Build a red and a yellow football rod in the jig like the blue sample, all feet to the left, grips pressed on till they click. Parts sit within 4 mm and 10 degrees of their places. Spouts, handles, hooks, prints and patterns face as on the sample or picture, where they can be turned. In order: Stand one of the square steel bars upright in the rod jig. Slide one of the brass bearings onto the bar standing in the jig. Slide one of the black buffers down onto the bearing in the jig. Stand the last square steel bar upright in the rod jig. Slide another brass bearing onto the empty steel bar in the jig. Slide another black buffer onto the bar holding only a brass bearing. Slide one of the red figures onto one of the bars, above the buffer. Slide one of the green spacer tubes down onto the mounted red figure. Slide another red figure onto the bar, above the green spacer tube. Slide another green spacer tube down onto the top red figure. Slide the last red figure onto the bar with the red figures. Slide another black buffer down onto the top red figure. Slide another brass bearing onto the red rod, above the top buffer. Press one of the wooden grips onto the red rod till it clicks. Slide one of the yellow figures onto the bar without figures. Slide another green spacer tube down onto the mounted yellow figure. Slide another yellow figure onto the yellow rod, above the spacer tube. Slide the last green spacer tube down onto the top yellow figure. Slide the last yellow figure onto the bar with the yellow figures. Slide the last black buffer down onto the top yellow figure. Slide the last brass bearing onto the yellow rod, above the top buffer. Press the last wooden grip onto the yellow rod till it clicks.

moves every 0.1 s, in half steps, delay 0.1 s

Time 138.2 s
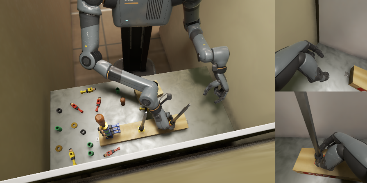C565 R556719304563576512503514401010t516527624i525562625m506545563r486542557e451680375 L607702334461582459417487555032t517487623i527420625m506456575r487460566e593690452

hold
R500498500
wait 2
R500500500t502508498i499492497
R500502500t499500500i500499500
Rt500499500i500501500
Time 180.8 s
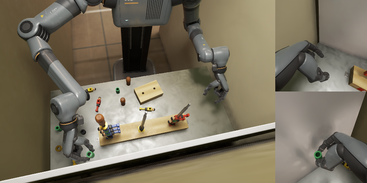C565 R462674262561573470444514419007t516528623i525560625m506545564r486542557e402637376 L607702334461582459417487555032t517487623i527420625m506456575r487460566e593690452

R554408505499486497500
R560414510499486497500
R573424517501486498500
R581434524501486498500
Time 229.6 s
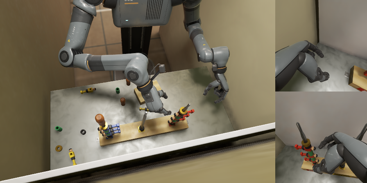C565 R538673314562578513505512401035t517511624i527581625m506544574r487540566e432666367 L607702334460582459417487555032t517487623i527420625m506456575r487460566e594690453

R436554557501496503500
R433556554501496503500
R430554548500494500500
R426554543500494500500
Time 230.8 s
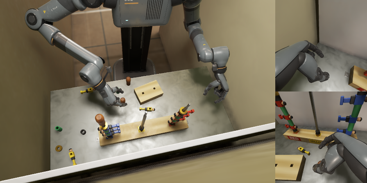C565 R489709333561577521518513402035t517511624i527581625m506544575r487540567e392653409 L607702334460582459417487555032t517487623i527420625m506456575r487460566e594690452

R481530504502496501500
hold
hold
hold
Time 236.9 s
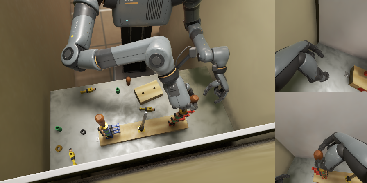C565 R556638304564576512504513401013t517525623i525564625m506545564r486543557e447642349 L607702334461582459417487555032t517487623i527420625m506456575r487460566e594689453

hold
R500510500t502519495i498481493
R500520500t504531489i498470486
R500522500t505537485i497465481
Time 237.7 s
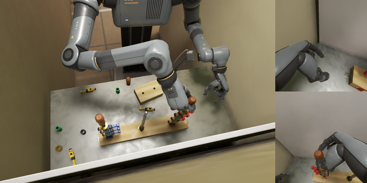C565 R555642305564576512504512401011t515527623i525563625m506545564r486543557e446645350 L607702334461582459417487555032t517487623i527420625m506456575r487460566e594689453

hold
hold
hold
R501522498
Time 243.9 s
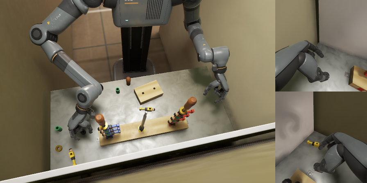C565 R444709285526587459407511464028t516516623i526577625m506544575r487540566e401655388 L607702334461582459417487555032t517487623i527420625m506456575r487460566e594689453

R429544439501522503500
R435546441501520503500
R448544450499516502500e534512466
R465540463500512500500
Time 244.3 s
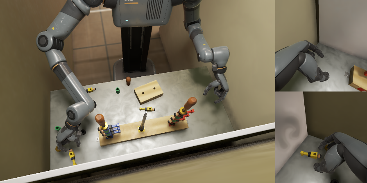C565 R429719272519588457403510478028t516516623i526577625m506544575r487540566e408659381 L607702334461582459417487555032t517487623i527420625m506456575r487460566e594689453

R484524481
hold
hold
hold
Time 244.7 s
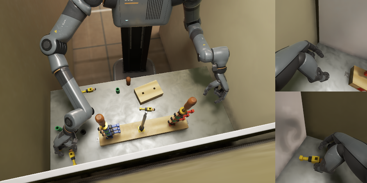C565 R425723268518588456402511482028t516516623i526577625m506544575r487540566e412660378 L607702334461582459417487555032t517487623i527420625m506456575r487460566e594689453

R504516491499502502500t501502500i500498500
R506532483t501505500i500496500
R508534486500502500500i500496500
R504528491t500504500i500496500
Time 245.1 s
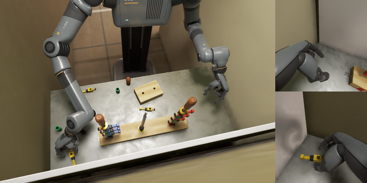C565 R426728266517588456402510483025t517518623i526575625m506544575r487540566e415662376 L607702334461582459417487555032t517487623i527420625m506456575r487460566e594689453

R501522496t500503500i500496500
R501514498t500503500i500496500
R500508500i500496500
R500504500t500503500i500496500
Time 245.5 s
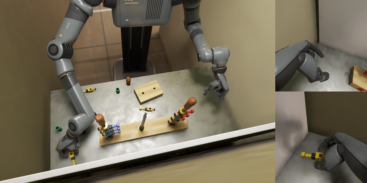C565 R427732265517588455402510483018t517522623i526570625m506544575r487540566e419664375 L607702334461582459417487555032t517487623i527420625m506456575r487460566e594689453

Rt500503500i500496500
Rt500503500i500496500
R500500500t500503500i500496500
Rt500503500i500496500
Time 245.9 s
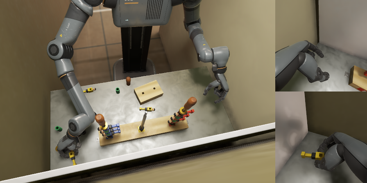C565 R427732265517588455402510483013t517525623i525565625m506544575r487540566e419664375 L607702334461582459417487555032t517487623i527420625m506456575r487460566e594689453

Rt500503500i500496500
Rt500503500i500496500
Rt500503500i500496500
Rt500504500
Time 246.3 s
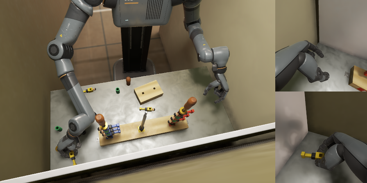C565 R427732265517588455402510483008t517528623i525561625m506544575r487540566e419664375 L607702334461582459417487555032t517487623i527420625m506456575r487460566e594689453

Rt500504499i500496498
Rt501510497i499490496m500500497r500500497
R500498500t502514496i499485494
R500494500t502514496i499486495m500500497r500500497
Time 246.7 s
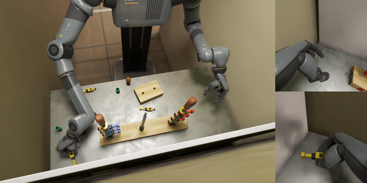C565 R427732265517588455402510483006t517530623i525560624m506544573r487540565e419664375 L607702334461582459417487555032t517487623i527420625m506456575r487460566e594689453

R500484500t502514496i499486495m500500497r500500497
R499472502m500500497r500500497
R503464508500496500500t503514496m500500497r500500497
R512466519498486499500m500500497r500500497e462482522
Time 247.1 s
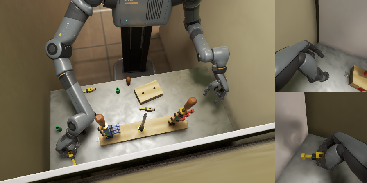C565 R427728265517588455402510483005t515530623i525559624m506544569r487540561e417663375 L607702334461582459417487555032t517487623i527420625m506456575r487460566e594689453

R524468539498476499500e447478538
R536472563500470500500t504514496m500500497r500501497e440476552
R546474577498468499500e441474559
R552478584499466497500
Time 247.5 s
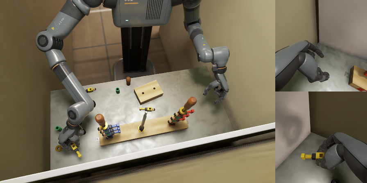C565 R433721276524588458407509466005t516530623i525559624m506544566r487541558e407659382 L607702334460582459417487555032t517487623i527420625m506456575r487460566e594689453

R552480582499466497500m500501498r500501499
R552484582499468497500
R555486581499468497500
R559492580499466497500e472468539
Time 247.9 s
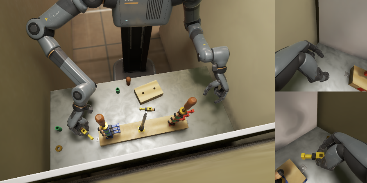C565 R444717294535587464417510444005t516530623i525559624m506545564r487542557e397653395 L607702334460582459417487555032t517487623i527420625m506456575r487460566e594689453

R567500572501466498500
R573508562501468498500
R581516552502472501500
R585522545502474501500
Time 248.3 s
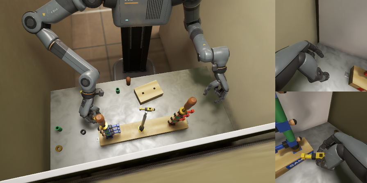C565 R459718309542586473433510426005t516530623i525559624m506545564r487542557e393650401 L607702334461582459417487555032t517487623i527420625m506456575r487460566e594689453

R588528540502474501500e519536488
R588532538501474503500e523538483
R578534532501476503500e525536484
R557538524502478501500
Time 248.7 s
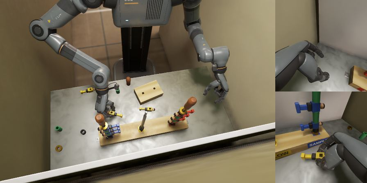C565 R478724318545588482448510415005t516530623i525559624m506545564r487542557e397657399 L607702334461582459417487555032t517487623i527420625m506456575r487460566e594690453

R534538513500484500500t505514496r500501500
R514532508500492500500
R501524503
hold
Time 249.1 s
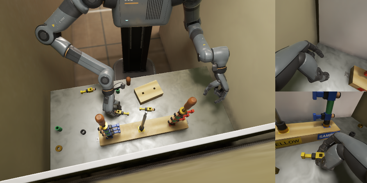C565 R484731321546588487456510411006t517530623i525559624m506545564r486543557e401663398 L607702334461582459417487555032t517487623i527420625m506456575r487460566e594689453

R500502500
hold
hold
R500500500t501508498i499492497 L470504495501510498500i500501500
R500502500t500501500i500499500 L437510491503518497500t500495500i500505500m500500499
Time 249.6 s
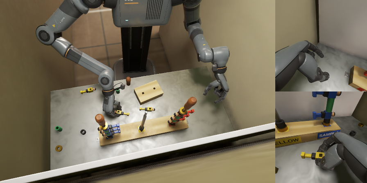C565 R484732321546588487456510411006t517530623i525559624m506545564r486543557e401664399 L607702334461582459417487555032t517487623i527420625m506456575r487460566e594689453

Rt500499500i500501500 L413514486504526495500t500498500i500502500m500500501
Rt500498500i500501500 L401514484507532494500t500496500i500504500m500500499
R498500499t500498500i500502500 L397514484507532494500t500490499i499509498m500500498r500500498
R499498497t500498500i500502500 L397516484505530493500t500499500i500503500m500499500r500500501
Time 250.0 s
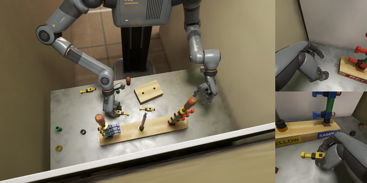C565 R484732321546588487456510411009t517528623i525561625m506545564r486543557e401664399 L589705332457585469428488568028t517484623i526424625m506456575r487460566e594690449

R500486500t500492500i501510500m500499504r500499503 L394516486502528494500i500498500m500500501r500500501e499506468
R496474499499500502500t500489500i501513500m500500506r500498506 L394516486501524496500
R477462487502504507500t500492500m500500506r500497507 L395518488501522498500
R457454473504508512500m500500506r500499506e484460479 L395520488501520498500
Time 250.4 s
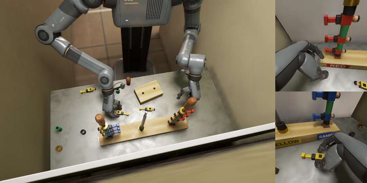C565 R484730321545588487456509411019t517521623i526569625m506544567r487542559e400662398 L567708329456588481443489581025t517482623i526425625m506456575r487460567e593692442

R442452461506510517500m500499505r500500504e485452473 L395520488500520500500
R434452454506514517500i500501500m500499504r500500503e487454473 L395520488502518501500
R429454450505518515500 L395520490500518500500
R427456451505522510500 L395520490500520500500
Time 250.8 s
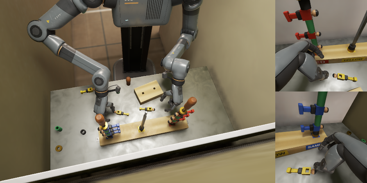C565 R472720313535593487448507415025t517517623i526575625m506544574r487541566e397653394 L544712326454588488456489589026t517483623i526424625m506456575r487460567e588694435

R425456450504524506500 L395518490499520502500
R425458450503526503500 L395518488499520502500e470502456
R425460450501524503500 L395518490500520500500e485496443
R427462451500522504500 L395520490500522500500e496490432
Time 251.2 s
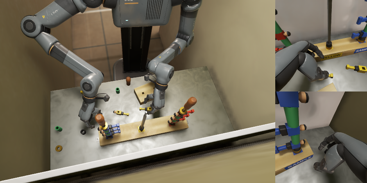C565 R456711302528595484434507425026t517517623i526575625m506543574r487540567e395646391 L521717324453588495469489595026t517483623i526424625m506456575r487460567e581695426

R426460448503520508500 L395522488500524500500e499484423
R426460446507518511500 L399524490500524500500e498478420
R427460444510516512500 L417526492500520500500e498478431
R431462446510514512500 L440526494499518502500e499480446
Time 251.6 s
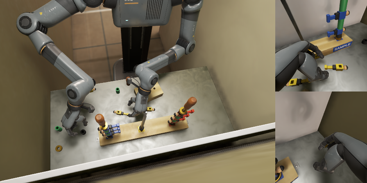C565 R439702291520596483423505436026t517517623i526575625m506543574r487540567e395641388 L498721322454589503486490598026t517483623i526424625m506456575r487460567e579692409

R441466454508512512500 L469516497e501486468
R455474466507512509500 L492504499e502494490
R475486482504508506500 Le501500498
L502498501502500501500
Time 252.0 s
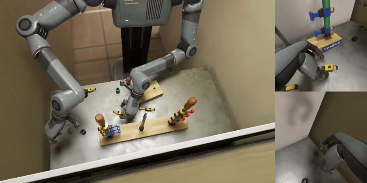C565 R426695281512599489417504444026t517517623i526575625m506543574r487540567e399639381 L490725321454589506494490599026t517483623i526424625m506456575r487460567e580689402

hold
hold
L493516502t500497500i500502500
L486532503498502499500t500495500i500505500e496498494
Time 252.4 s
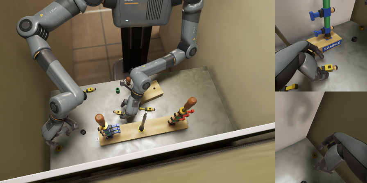C565 R425695280510599489416503445026t517517623i526575625m506543574r487540567e399639381 L490725321454588507494489599026t517483623i526424625m506456575r487460567e580689402

L484534503e503492486
L491530501t500496500i500505500e504494489
L496522500t500496500i500505500e499498497
L499516502i500505500
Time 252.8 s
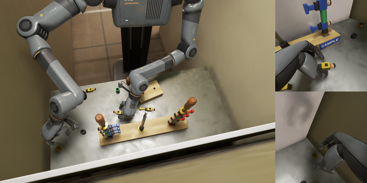C565 R425695280510599489416503445026t517517623i526575625m506543574r487540567e399639381 L487731321454589506495490599019t517478623i526429625m506456575r487460567e579688400

L499508502t500496500i500505500
L500506500t500496500i500505500
Lt500496500i500505500
Lt500496500i500505500
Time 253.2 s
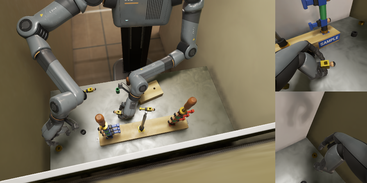C565 R425695280510599489416503445026t517517623i526575625m506543574r487540567e399639381 L487734322454589506495490599012t517474624i525435625m506456575r487460567e579688400

Lt500496500i500505500
Lt500496500i500505500
Lt500497499i500504499
Lt500491497i499509496m500500497r500500497
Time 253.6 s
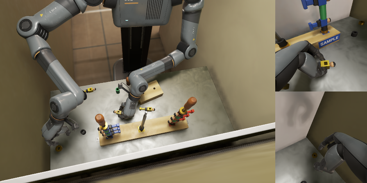C565 R425695280510599489416503445026t517517623i526575625m506543574r487540567e399639381 L487734322454589506495490599007t517471624i525439626m506456575r487460567e579688400

Lt501486496i499514494
L502496501t501489497i499510496m500500497r500500497
L502488501i499509497m500500497r500500497
L500476500m500500497r500500497
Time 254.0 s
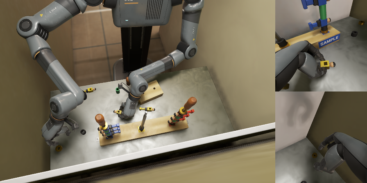C565 R425695280510599489416503445026t517517623i526575625m506543574r487540567e399639381 L487733322454589506495490599005t516470623i525441624m506456572r487459564e579688400

L500464500t503494499i500505499m500500497r500500497
L505448498500496500500m500500497r500500497
L514434497502494501500m500500497
L528422494502492501500i500506498m500500497r500499497e519492488
